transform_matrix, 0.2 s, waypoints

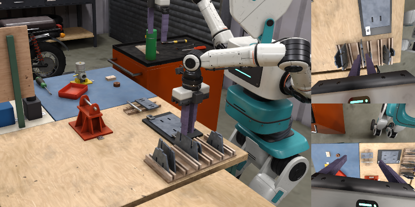R 377 -341 1178, 0 0 -100, 0 100 0, 128. L 473 134 962, 0 0 -100, -98 -17 0, 18. Camera 1067 1069 1583, -40 -81 -43, -90 43 4
right matrix: -1.000 0.000 0.000 0.377 0.000 1.000 0.001 -0.341 0.000 0.001 -1.000 1.178; gripper: 0.128
left matrix: 0.174 -0.985 0.002 0.473 -0.985 -0.174 -0.003 0.134 0.003 -0.002 -1.000 0.962; gripper: 0.018

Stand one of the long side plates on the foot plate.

right matrix: -1.000 0.002 0.000 0.376 0.002 1.000 0.001 -0.341 0.000 0.001 -1.000 1.178
left matrix: 0.189 -0.982 0.001 0.473 -0.982 -0.189 0.005 0.136 -0.004 -0.002 -1.000 0.944
